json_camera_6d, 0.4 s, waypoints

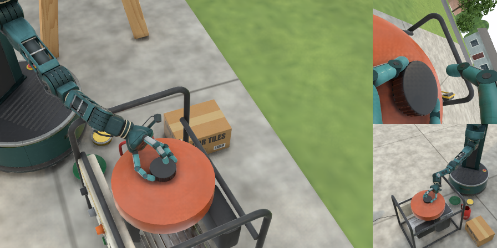R -71 126 1444, 69 68 -25, -51 21 -83, 76, tips 0 -55 152, 25 15 150, -47 27 152. Camera 1736, 1 -65 -76
{"arm": {"position": [-0.071, 0.126, 1.444], "rotation": [0.509, -0.705, -0.493, -0.513, 0.211, -0.832], "gripper": 0.076, "thumb": [0.000, -0.055, 0.152], "index": [0.025, 0.015, 0.150], "middle": [-0.047, 0.027, 0.152]}}

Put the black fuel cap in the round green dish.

{"arm": {"position": [-0.071, 0.124, 1.441], "rotation": [0.480, -0.749, -0.456, -0.427, 0.255, -0.868], "gripper": 0.054, "thumb": [0.000, -0.031, 0.149], "index": [0.014, 0.008, 0.145], "middle": [-0.017, 0.009, 0.145]}}
